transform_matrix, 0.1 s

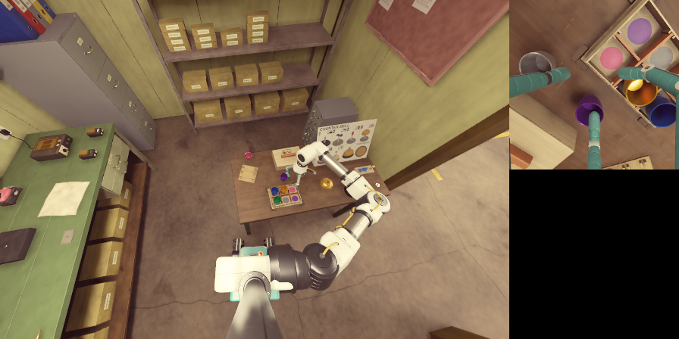R 512 -285 922, -1 1 -100, -40 92 1, 68, tips 0 -40 199, 35 20 199, -35 20 199. Base. Camera 47 -11 1939, 47 -1 -88, -3 -100 0
matrix: -0.916 -0.400 -0.008 0.512 -0.400 0.916 0.006 -0.285 0.005 0.009 -1.000 0.922; gripper: 0.068; thumb: 0.000 -0.040 0.199; index: 0.035 0.020 0.199; middle: -0.035 0.020 0.199
base: 0.000 0.000 0.000

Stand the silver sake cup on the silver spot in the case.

matrix: -0.916 -0.401 -0.001 0.556 -0.401 0.916 0.002 -0.327 0.001 0.002 -1.000 0.914; gripper: 0.069; middle: -0.035 0.021 0.199
